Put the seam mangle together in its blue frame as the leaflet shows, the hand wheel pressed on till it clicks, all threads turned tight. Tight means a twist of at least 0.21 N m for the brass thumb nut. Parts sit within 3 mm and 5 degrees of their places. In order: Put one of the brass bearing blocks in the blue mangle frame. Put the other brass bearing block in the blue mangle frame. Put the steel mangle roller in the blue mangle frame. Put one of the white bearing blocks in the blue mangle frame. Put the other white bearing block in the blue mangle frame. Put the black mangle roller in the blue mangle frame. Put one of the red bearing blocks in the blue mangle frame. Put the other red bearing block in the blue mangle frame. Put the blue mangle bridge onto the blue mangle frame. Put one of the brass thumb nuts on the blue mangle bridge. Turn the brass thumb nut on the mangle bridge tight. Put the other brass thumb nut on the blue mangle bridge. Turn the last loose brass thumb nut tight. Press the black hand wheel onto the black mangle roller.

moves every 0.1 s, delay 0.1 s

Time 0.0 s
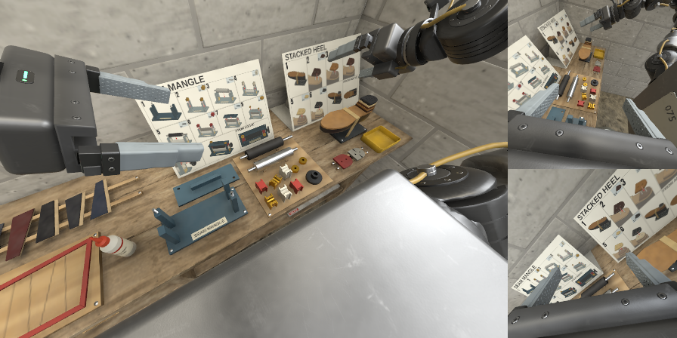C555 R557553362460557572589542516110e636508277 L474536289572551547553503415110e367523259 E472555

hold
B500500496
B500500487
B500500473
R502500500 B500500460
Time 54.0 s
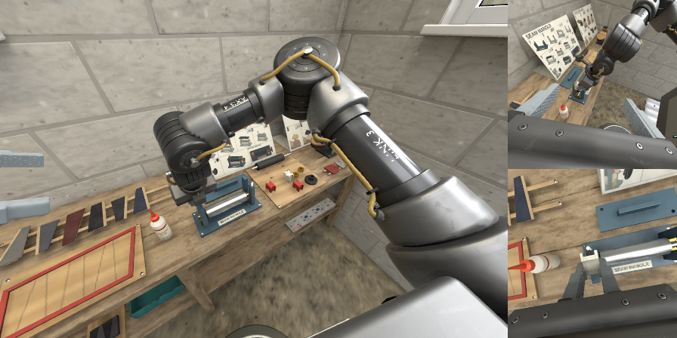C540 R452611332480592533585500553025e518521326 L425543288560551562570503429110e345524196 E483540

R500532500
R500524500
R500515500
R500507500
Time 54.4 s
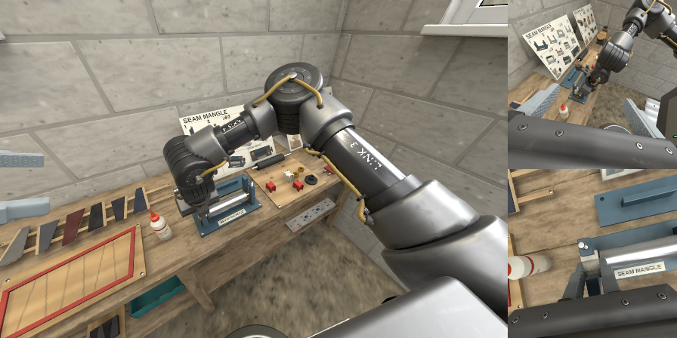C540 R452623332480592533585500553025e516530328 L425543288560551562570503429110e345524195 E483540

hold
hold
hold
R501501500500500500515
hold
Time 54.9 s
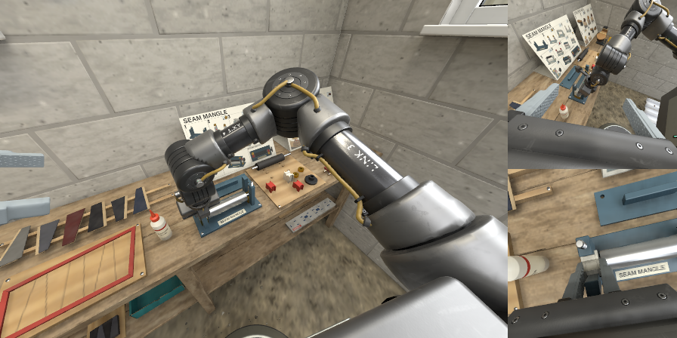C540 R452624332480592533585500553025e516531329 L425543288560551562570503429110e345524195 E483540

hold
hold
R501493498
R504481494
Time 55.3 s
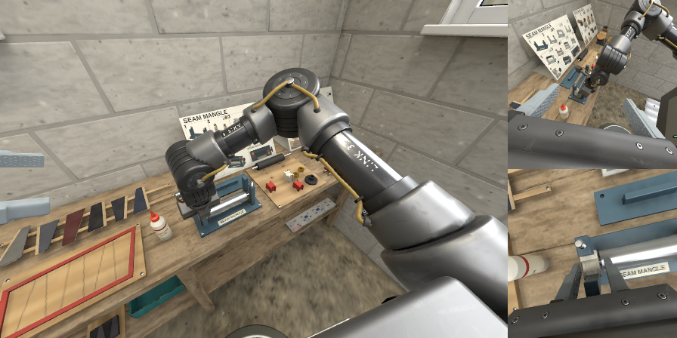C540 R452625332480592533585500553040e516531329 L425543288560551562570503429110e345524195 E483540

R507467489
R510455483
R517451487
R528453497e531462496
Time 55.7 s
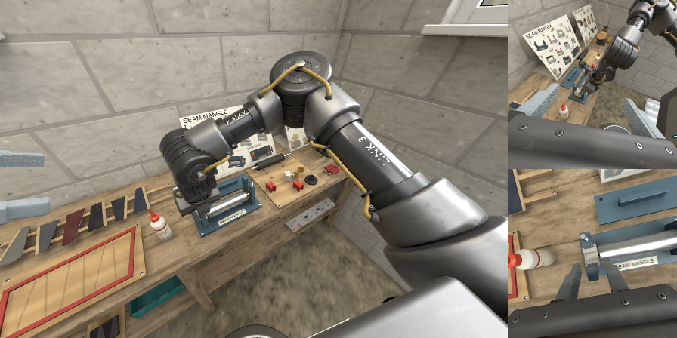C540 R455611328479592533585500553040e521519326 L425543288560551562570503429110e345524195 E483540

R539465512e544471503
R546478526501500500500
R550491535
R549497538
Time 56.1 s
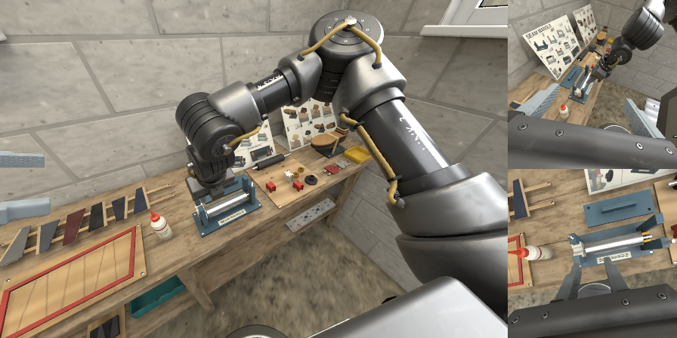C540 R470599333479592534585500553040e539512329 L425543288560551562570503429110e345524196 E483540

R549500538500500500500
R548502538
R548504538501501501500e557511505
R548506538e554512502
